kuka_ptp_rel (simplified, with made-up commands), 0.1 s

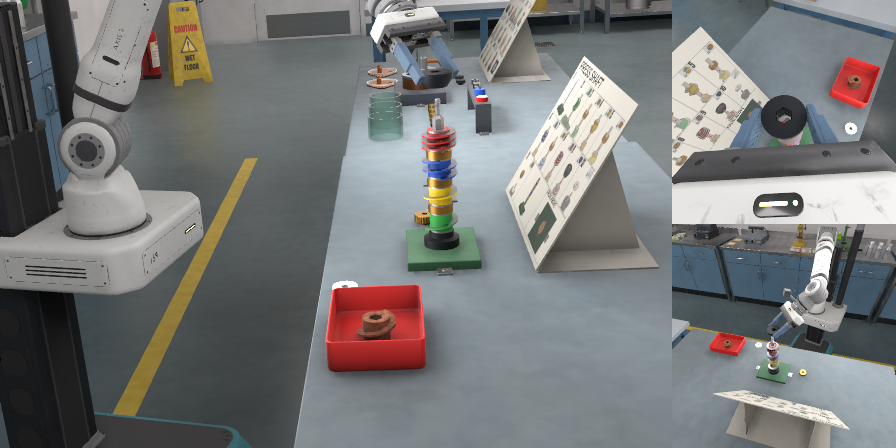R joints -14 19 92 -55 52 -93, 695 9 1088, 55 -53 -65, -69 -72 0, 55. Torso joints 396. Camera 1006 -1502 1383, -29 90 -33, 96 29 -7

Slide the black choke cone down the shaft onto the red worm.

PTP_REL {A1 0.09, A2 0.03, A3 -0.04, A4 0.04, A5 -0.06, A6 -0.08}
GRIP(42.8)
